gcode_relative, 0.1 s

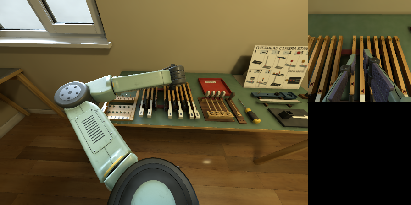R 773 -111 121, 73 -5 -68, -7 -100 0, 16. Camera 236 -2 517, 69 -1 -73, -2 -100 0

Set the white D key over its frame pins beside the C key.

G91 G1 X-1.5 Y-23.1 Z-0.3
